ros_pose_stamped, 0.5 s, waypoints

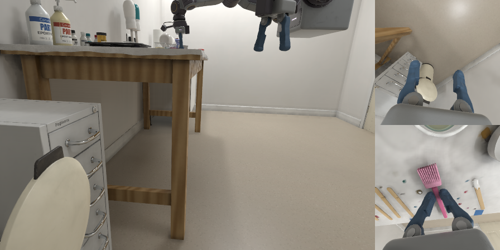R 523 -177 825, -9 -1 -100, 9 -100 0, 8. L 244 435 804, 0 0 -100, -50 86 0, 66. Base. Camera 392 1009 765, 7 -96 -28, -100 -8 3
right_pose: {position: {x: 0.5233, y: -0.1769, z: 0.8253}, orientation: {x: 0.998, y: 0.045, z: -0.046, w: 0.004}}
right_gripper: {position: 0.0085}
left_pose: {position: {x: 0.2444, y: 0.4348, z: 0.8037}, orientation: {x: 0.261, y: -0.965, z: 0.001, w: 0.001}}
left_gripper: {position: 0.0659}
base: {forward: 0.0000, left: 0.0000, turn_left: 0.000}

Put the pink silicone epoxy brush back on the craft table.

right_pose: {position: {x: 0.5235, y: -0.1771, z: 0.8167}, orientation: {x: 0.998, y: 0.045, z: -0.045, w: 0.003}}
right_gripper: {position: 0.0000}
left_pose: {position: {x: 0.2445, y: 0.4347, z: 0.8037}, orientation: {x: 0.261, y: -0.965, z: 0.001, w: 0.001}}
base: {forward: 0.0000, left: 0.0001, turn_left: 0.000}
